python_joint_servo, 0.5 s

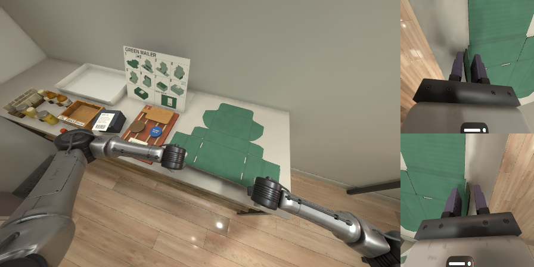R joints 57 43 -83 131 47 -104 162, 383 -181 877, 22 -21 -95, -96 -22 -18, 28. L joints 61 45 -86 129 48 -99 154, 404 193 877, 25 20 -95, 93 -32 18, 20. Torso joints 416. Base. Head 18 58. Camera 226 21 1471, 50 16 -85, 31 -95 0
right.servo_j([0.999, 0.750, -1.449, 2.281, 0.826, -1.822, 2.820])
right.gripper.move(0.028)
left.servo_j([1.066, 0.791, -1.500, 2.245, 0.833, -1.727, 2.689])
left.gripper.move(0.020)
torso.move(0.416)
base.move(0.000, 0.000, 0.000)
head.move(0.315, 1.012)

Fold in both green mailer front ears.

right.servo_j([0.999, 0.751, -1.449, 2.282, 0.827, -1.823, 2.821])
right.gripper.move(0.000)
left.servo_j([1.066, 0.789, -1.500, 2.247, 0.834, -1.729, 2.692])
left.gripper.move(0.000)
